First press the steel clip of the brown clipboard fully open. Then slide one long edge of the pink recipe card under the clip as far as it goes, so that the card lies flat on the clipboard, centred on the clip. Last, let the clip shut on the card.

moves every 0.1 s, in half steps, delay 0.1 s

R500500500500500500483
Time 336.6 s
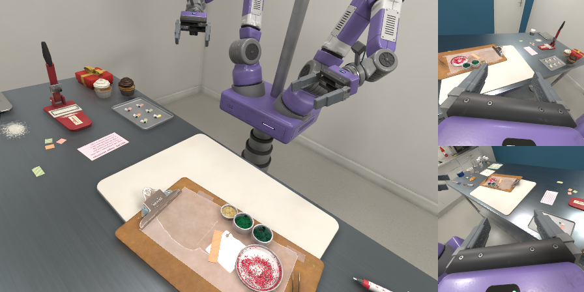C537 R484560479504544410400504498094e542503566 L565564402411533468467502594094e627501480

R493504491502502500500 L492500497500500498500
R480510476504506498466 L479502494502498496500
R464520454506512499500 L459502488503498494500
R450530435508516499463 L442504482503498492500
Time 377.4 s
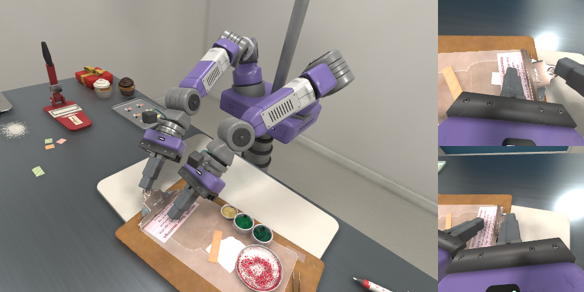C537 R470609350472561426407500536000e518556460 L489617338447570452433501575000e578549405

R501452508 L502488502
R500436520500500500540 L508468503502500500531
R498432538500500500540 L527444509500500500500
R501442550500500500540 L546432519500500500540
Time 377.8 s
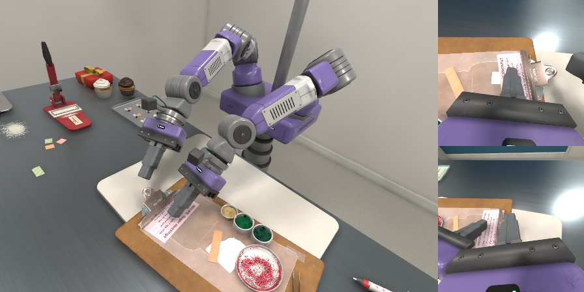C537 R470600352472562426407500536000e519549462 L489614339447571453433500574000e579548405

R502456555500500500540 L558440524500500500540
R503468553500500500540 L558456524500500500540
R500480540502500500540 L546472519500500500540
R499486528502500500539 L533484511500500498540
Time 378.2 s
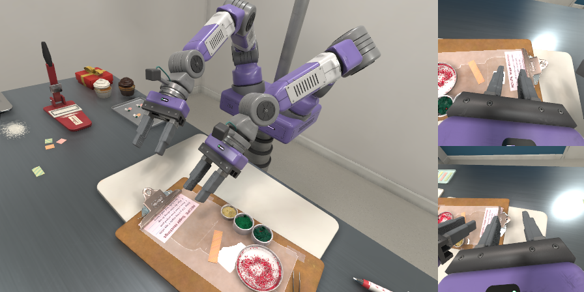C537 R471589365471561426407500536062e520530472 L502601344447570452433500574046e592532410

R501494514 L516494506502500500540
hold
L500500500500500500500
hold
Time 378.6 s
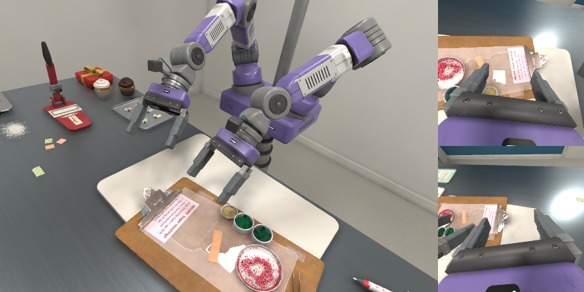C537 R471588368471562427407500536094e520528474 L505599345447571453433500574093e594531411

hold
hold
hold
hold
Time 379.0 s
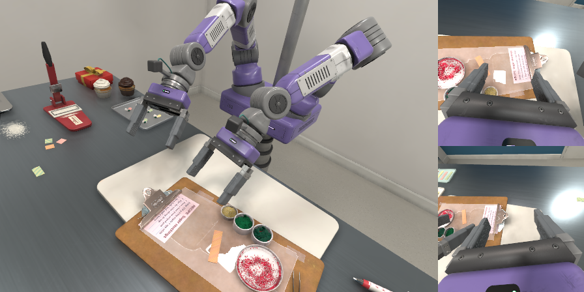C537 R471588368472562427407500536094e520528474 L505599345447571453433500574093e594531411

L500498502
hold
hold
hold
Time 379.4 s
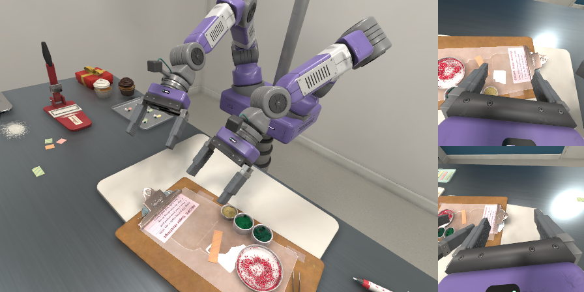C537 R471588368471562427407500536094e520528474 L505599345447571453433500574093e594530411

hold
hold
hold
hold
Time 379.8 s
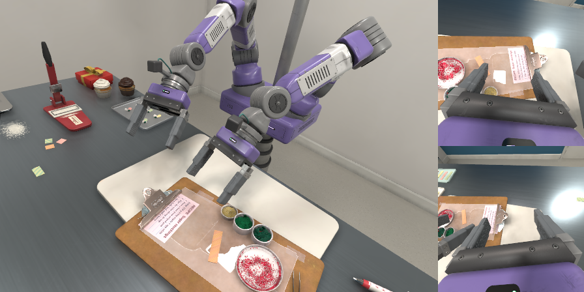C537 R471588368471562427407500536094e520528474 L505599345447571453433500574093e594530411

hold
hold
hold
hold
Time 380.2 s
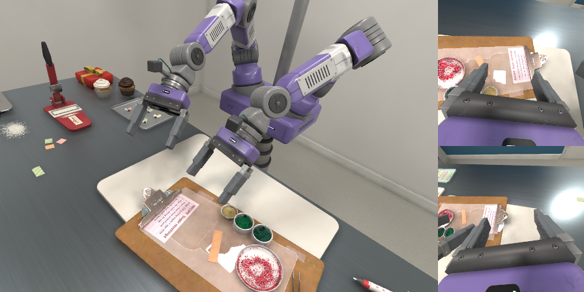C537 R471588368471562427407500536094e520528474 L505599345447571453433500574093e594530411

hold
hold
hold
hold
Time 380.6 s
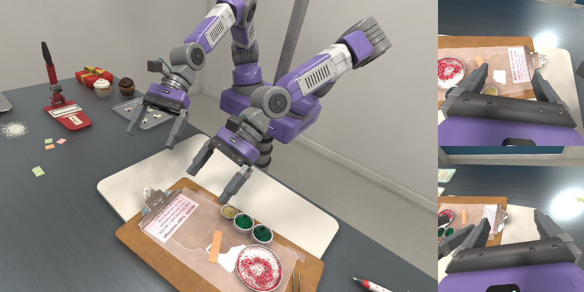C537 R471588368471562427407500536094e520528474 L505599345447571453433500574093e594531411

hold
hold
hold
hold
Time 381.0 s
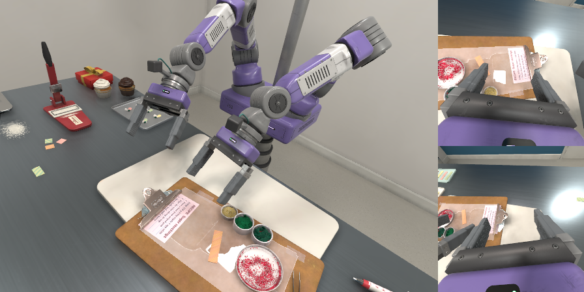C537 R471588368471562427407500536094e520528474 L505599345447571453433500574093e594531411

hold
hold
hold
hold
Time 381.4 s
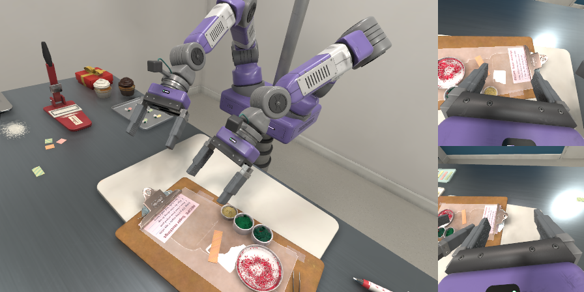C537 R471588368471562427407500536094e520528474 L505599345447571453433500574093e594530411

done
